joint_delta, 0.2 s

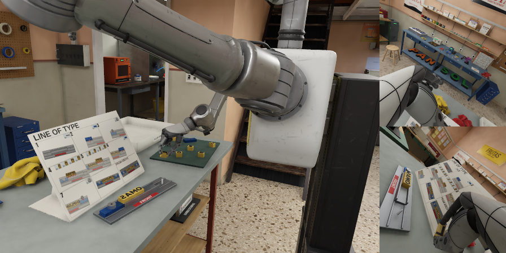R joints 64 79 -115 125 -41 -33 108, 501 -225 108, 35 6 -93, 67 68 30, 13, tips 15 30 134, 17 70 135, 7 48 67, -11 47 60. L joints 97 71 -51 116 -107 79 -50, 583 100 587, 43 -70 -57, -80 -59 11, 104, tips 9 10 133, 25 -112 135, 6 -113 135, -11 -113 131. Torso joints 834. Base. Camera 59 791 542, 30 -91 -27, -94 -33 4

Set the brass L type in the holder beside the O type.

R453413529539582321548487t502519494i502483494m500500500r500499500 L498501500503498498502500 T502 B500500500
